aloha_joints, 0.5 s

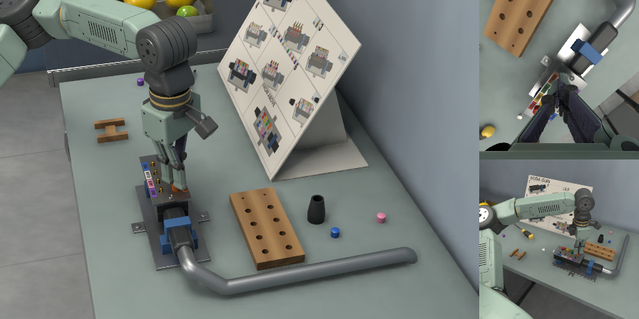R joints -49 113 74 104 64 99 -9, 669 -68 99, 1 0 -100, -79 -62 -1, 0. Torso joints 583. Camera 521 -1103 905, 19 78 -60, 97 -24 0
[-0.850, 1.977, 1.290, 1.813, 1.114, 1.721, -0.150, 0.00, 0.583]

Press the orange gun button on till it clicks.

[-0.813, 1.994, 1.290, 1.738, 1.099, 1.750, -0.123, 0.12, 0.582]
